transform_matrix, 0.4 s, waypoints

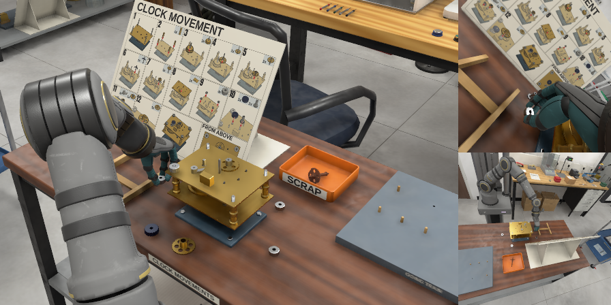R 436 355 45, 0 -1 -100, 100 -1 0, 10, tips 12 28 105, 21 51 106, 5 51 105. Base. Camera -143 -296 702, 63 52 -57, 63 -78 -1
matrix: 0.015 1.000 -0.002 0.436 1.000 -0.015 -0.007 0.355 -0.007 -0.002 -1.000 0.045; gripper: 0.010; thumb: 0.012 0.028 0.105; index: 0.021 0.051 0.106; middle: 0.005 0.051 0.105
base: 0.000 0.000 0.000

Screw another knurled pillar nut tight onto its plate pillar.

matrix: -0.639 0.769 0.001 0.445 0.769 0.639 -0.012 0.345 -0.010 -0.007 -1.000 0.103; gripper: 0.000; thumb: 0.015 0.043 0.100; index: 0.019 0.041 0.103; middle: 0.005 0.045 0.102
